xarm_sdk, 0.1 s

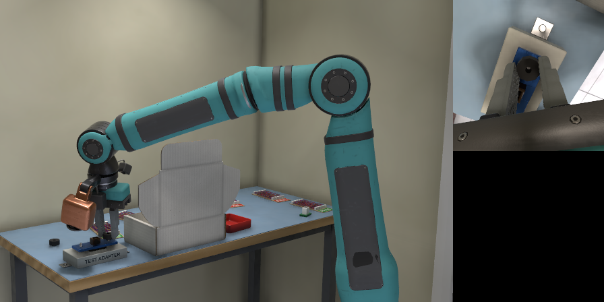R 679 -28 61, 0 -17 -99, -100 1 0, 23. Camera 77 1273 498, 23 -96 -17, -97 -24 2
arm.set_servo_cartesian([678.9, -27.7, 60.8, -179.8, -9.9, -90.6])
arm.set_gripper_position(181)

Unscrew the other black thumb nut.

arm.set_servo_cartesian([677.6, -29.0, 59.6, -180.2, -10.0, -81.2])
arm.set_gripper_position(3)
